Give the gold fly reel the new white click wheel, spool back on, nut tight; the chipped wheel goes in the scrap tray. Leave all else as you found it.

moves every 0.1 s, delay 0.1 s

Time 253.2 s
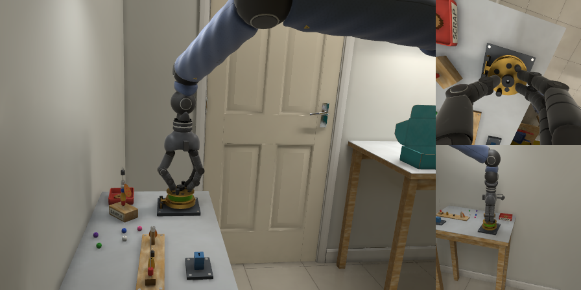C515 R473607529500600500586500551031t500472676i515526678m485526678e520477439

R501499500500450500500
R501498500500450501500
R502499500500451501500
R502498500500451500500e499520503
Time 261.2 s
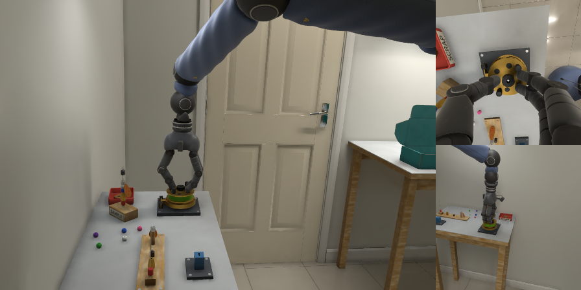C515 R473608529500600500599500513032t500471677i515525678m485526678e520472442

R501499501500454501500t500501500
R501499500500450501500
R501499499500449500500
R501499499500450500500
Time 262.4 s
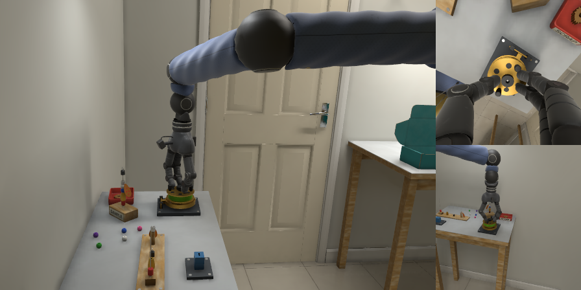C515 R473608529500600500429500571031t500473677i515526678m485526678e522498434

R502499500500453500500e500510505
R502499500500460500500e498489506
R502499499500470501500e496478508
R501498499500484500500
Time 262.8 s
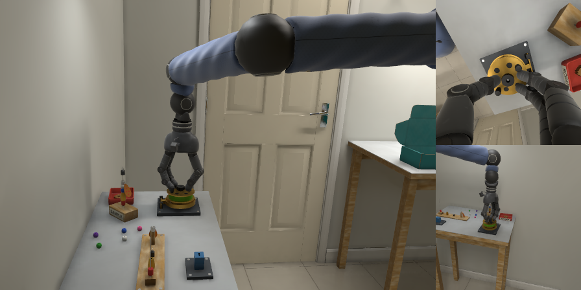C515 R473608529500600500403500523031t500473677i515526678m485526678e522497434

Rt500499500
hold
hold
Rt500505500i500495500m500495500e498494507
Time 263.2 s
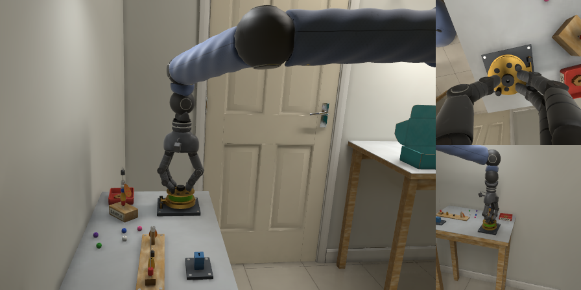C515 R473608529501600500401501514031t500472677i515526678m485526678e521494435

R502499500500501501500i500491500e498489507
R502499500500502501500t500505500i500496500m500495500
R502499499500502500500t500500499i500496500m500495500
R501499499500504500500t500501500i500500501m500499500
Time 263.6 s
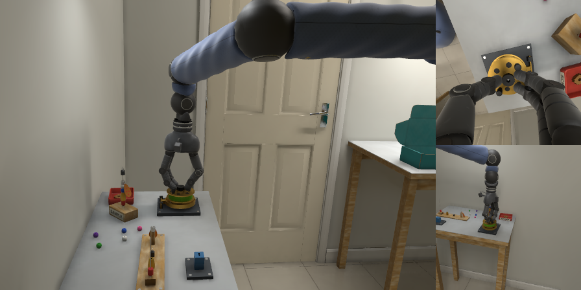C515 R473608529500600500401500517022t500476677i515520678m485521678e521490435

R501499499500507500500t500513495i500491497m500492497
R501498499500514500500t500525490i500483493m500484493
R501498499500522500500t500532484i500477489m500478490
R500498499500533500500t500527487i500481492m500485494e497488509
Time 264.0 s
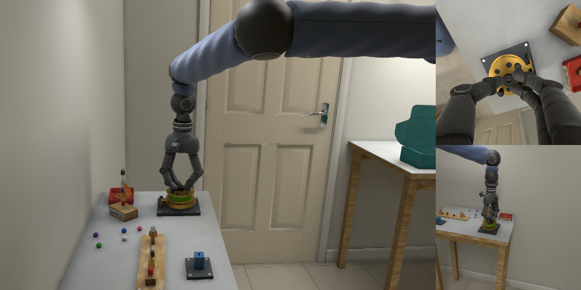C515 R473608529501600500407501537012t500480676i515516677m485513675e521489436

R500497500500543500500t500524489i500482493m500488496
R500497500500549500500m500489496
R500497500501552500500i500483493e498481511
R500497500501552500500t500522491i500484494m500490496
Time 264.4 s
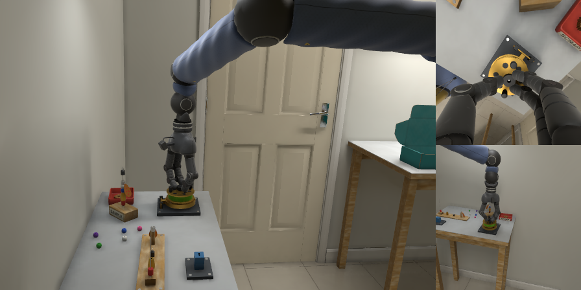C515 R473608529501600500452501588012t500480675i515516677m485513676e520480438

R500498501500552500500e498478515
R500498501500552500500
R500498501500552500500i500485494
R500498501501552500500e499478518
